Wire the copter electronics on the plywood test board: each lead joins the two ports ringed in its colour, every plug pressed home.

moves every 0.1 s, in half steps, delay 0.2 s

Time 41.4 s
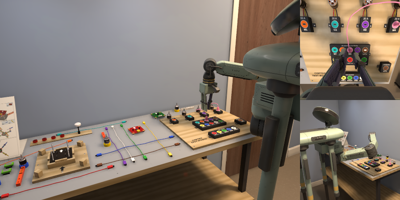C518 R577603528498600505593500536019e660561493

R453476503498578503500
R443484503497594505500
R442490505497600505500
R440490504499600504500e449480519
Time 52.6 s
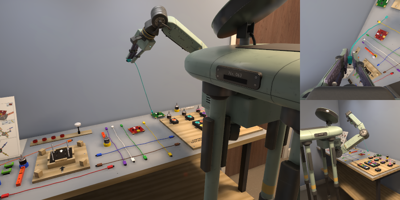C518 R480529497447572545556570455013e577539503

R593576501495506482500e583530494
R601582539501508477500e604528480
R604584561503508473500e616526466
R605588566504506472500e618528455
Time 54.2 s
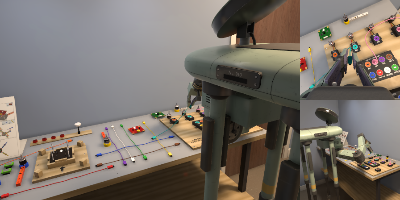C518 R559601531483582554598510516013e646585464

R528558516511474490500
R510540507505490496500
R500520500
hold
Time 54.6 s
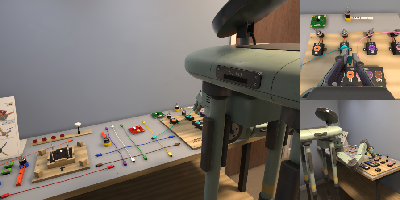C518 R566612535477579557593501537013e649599453

hold
hold
hold
hold
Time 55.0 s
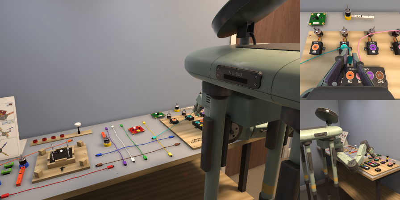C518 R566613535477579557593500537013e649599453

hold
hold
hold
hold
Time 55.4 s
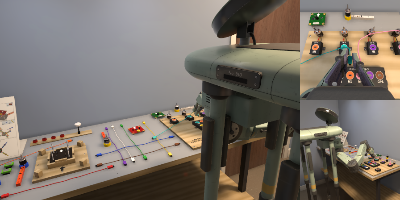C518 R566613535477579557593500537013e649599453

hold
hold
hold
hold
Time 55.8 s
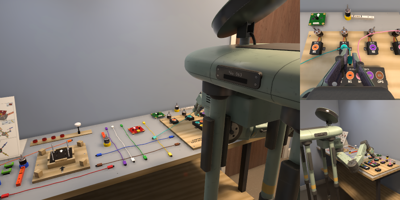C518 R566613535477579557593500537013e649599453

hold
hold
R500524500
R500544500
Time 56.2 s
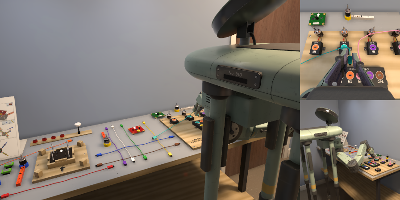C518 R566613535477579557593500537013e649599453

R501546498
R502530497
R503508492
R504490491
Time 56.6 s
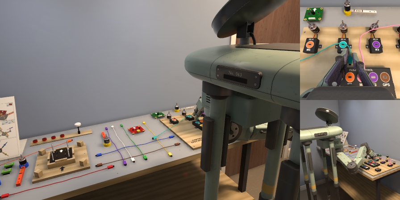C518 R566621535477579557593500537013e649604450

R506480487497500498500
R506482487489500495500
R505490489470500488500e491440554
R504498493449500479500e480416590
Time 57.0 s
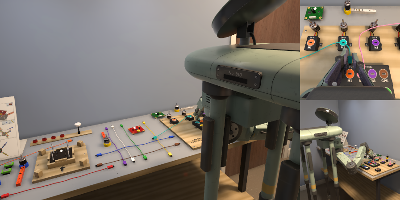C518 R567618532479582552593500537013e649601450

R502502497435500475500e460404612
R498504499430500471500
R498504499446500477500e450418584
R498502499465500484500e464430548
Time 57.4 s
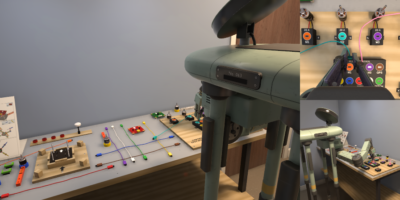C518 R567618532493598517593500537013e642583471

R503500499481500492500
R500496500492500497493
R499488502500500500494
R499476502503500499494
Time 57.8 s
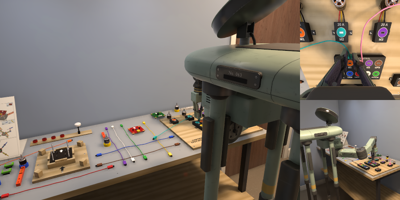C518 R567618532500600499593500537013e637574478

R501460503e498458492
R499444504500500500500e492434490
R493430510e484436499
R482428520e474450514
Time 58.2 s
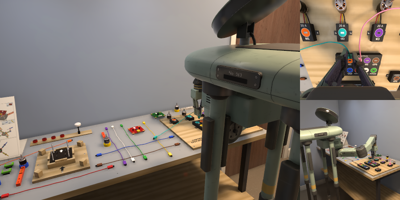C518 R567611532500600500593500537012e636566477

R462450544
R446478565
R448516562
R463538545
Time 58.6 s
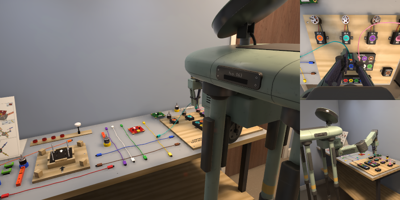C518 R560600540500600499593500538012e628559484

R481544526
R493538510
R500524500
R501512498
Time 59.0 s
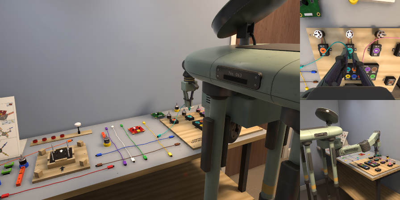C518 R555608547500600500593500538012e623562490

hold
R500504500
hold
hold
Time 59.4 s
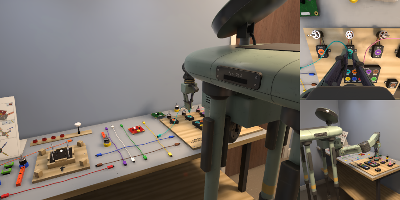C518 R555609547500600500593500537012e624563490

hold
R502510494503500502500
R503522488505500503500
R504524491
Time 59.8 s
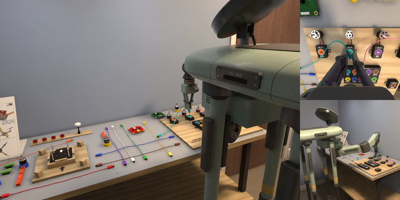C518 R555610546500600501593500537012e624563489

R501520496
R499514502
R499510502
R499508502
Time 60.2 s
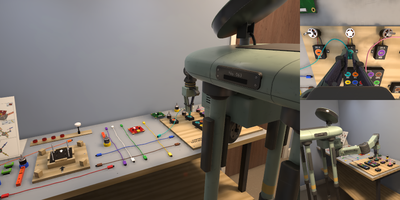C518 R555614545499600502593500538012e626566488

R499508502
R499512502
R500518500
R500522500
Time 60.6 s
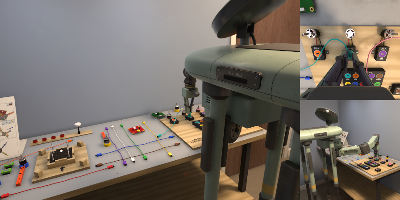C518 R555616545499600502593500537012e626566489

R500526500
R500524500500500500500
hold
hold
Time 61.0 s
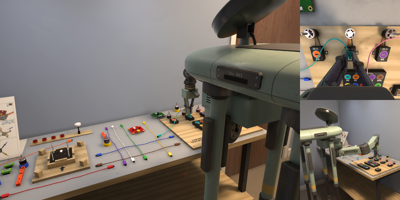C518 R555617545499600503593500537012e627567488

R499510502
R500502500
R500500500
R500498500
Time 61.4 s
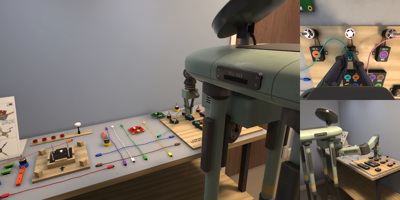C518 R555617545499600503593500537012e627567488

hold
hold
R500498500500500500510
R500498500500500500507
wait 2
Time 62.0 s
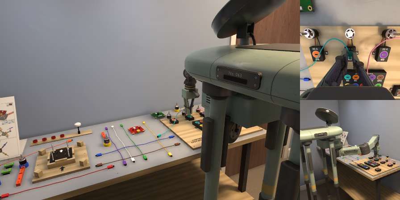C518 R555617545499600503593500537016e627567488

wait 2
R500482500
R498462499
R495432497500504500500
R487418487500510500500
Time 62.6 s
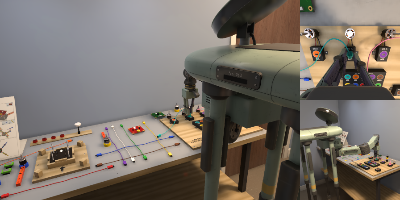C518 R555614545499600503593500537019e626565488

R464424464500526500500
R438450438498544499500
R414472415497562501500e465440503
R402490405497570501500e462446506
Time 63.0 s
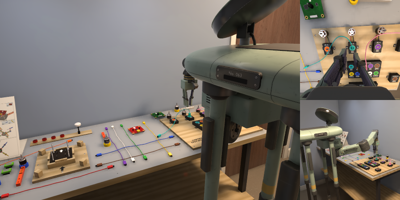C518 R550600540499600503597500525019e623556488

R400510401497572501500e456474524
R405528407497568501500e455506540
R418550418496562502500e457522544
R425566428496556502500e455534547
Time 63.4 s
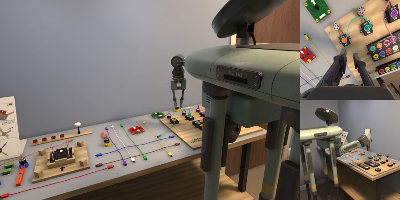C518 R531599521501600502597500478019e614549492

R431576434496550502500e452540548
R438572441499544502500e453526539
R456552454499532502500
R474530474499520502500
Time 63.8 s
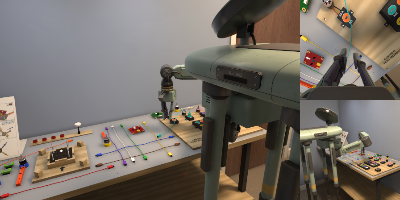C518 R516612506501600500582500443019e604555501

R487516487499510502500
R493510493500506500500
R496506495
R498502499
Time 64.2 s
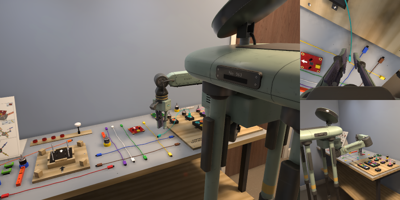C518 R511618501500600500573500432019e601555503

hold
hold
hold
R493518493499502502500
R487534487
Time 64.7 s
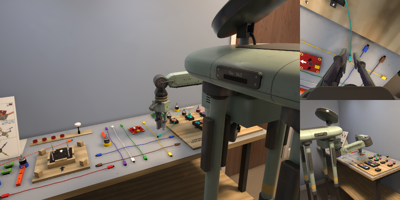C518 R510619501501600500573500432019e600555503

R487540487500502500500
R491532492
R496522495
R500514500
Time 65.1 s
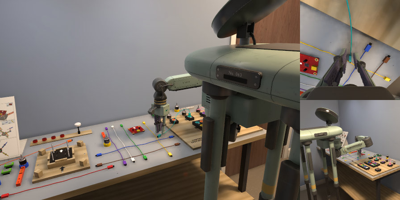C518 R508625499500600500572500431019e598557505

hold
R500502500
hold
R500500500500500500489
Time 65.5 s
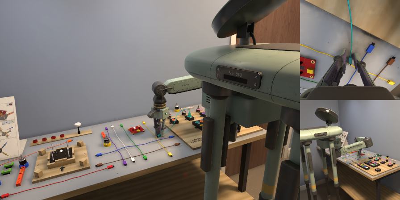C518 R508627498500600500572500431019e598558505

hold
hold
hold
hold
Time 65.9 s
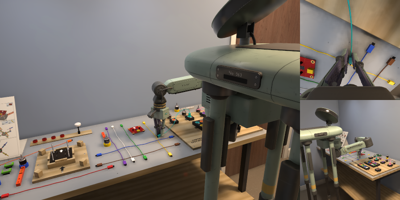C518 R508627498500600500572500431008e598558505

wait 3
R500484500
R502464501500498500500
R512436508503494499500
R526420515507486497500e524480482
R557412533516470494500e546484470
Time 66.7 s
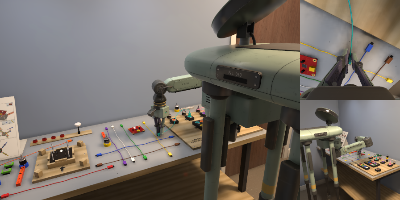C518 R508623499500600500573500431008e599555504

R586418551524456489500e566488457
R609428564529446485500
R618440568530442484500
R628460574532440487500
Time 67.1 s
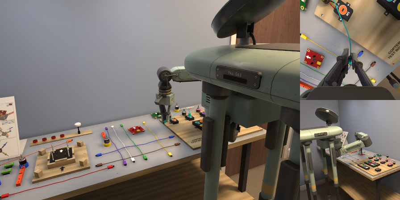C518 R521605506503599513586504450008e612553496

R629482577532440495500
R632498579534440499500
R629506577537444498500
R623518571535448497500
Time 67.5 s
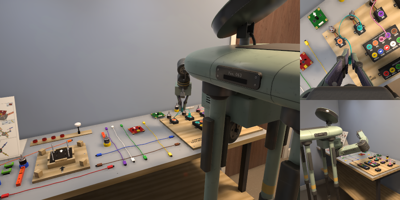C518 R547598522498593536600505492008e636568477

R615530565534454496500
R594550554527464499500
R573564543520476499500
R548558529512484500500
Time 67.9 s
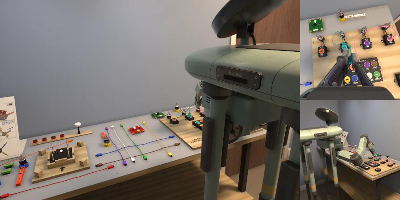C518 R571602536483583553596502527008e649593454

R527542517
R512522508503496499500
hold
hold
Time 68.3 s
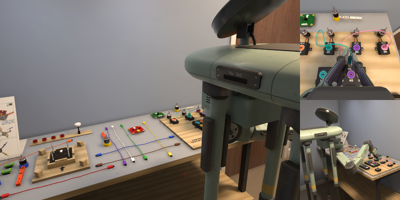C518 R580613541477579557593500537008e650603446

hold
R498524499
R498544499
R501544498
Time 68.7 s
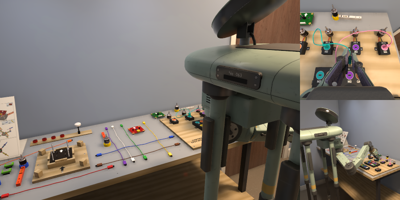C518 R581613541477579557593499538008e650604446

R502530497
R503508492
R504490491
R505480489496500499500
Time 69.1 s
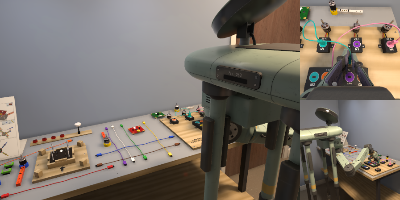C518 R581621540477579557593500538008e649609443

R506482487488500497500
R505492489470500488500
R504498493449500479500
R501504498434500473500
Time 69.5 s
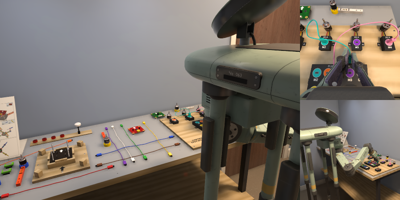C518 R582618538479582553593500537008e650601446

R497506501432500472500
R497504501448500478500e457404589
R500502500465500484500
R503502499481500492500
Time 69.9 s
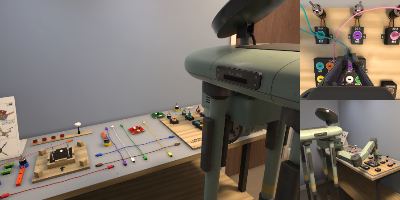C518 R582619538495599511593500538008e643580469

R500500500494500498497
R500488500e499484497
R499474502e495460497
R501454503e492440495
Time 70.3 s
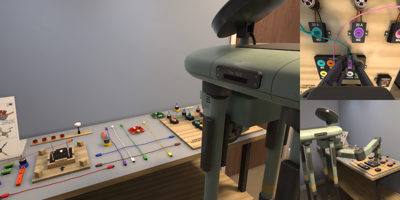C518 R582619538500600499593500538008e641575472

R499436502500502500500
R498420499500506500500
R493414496500516500500
R482438484500548500500
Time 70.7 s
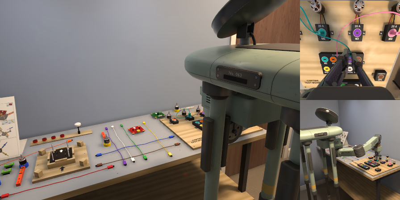C518 R582608538500600500593500537007e639564471

R471466471500578500500
R466486464500596500500
R465492465500600500500
R464500464500604500500e495464482
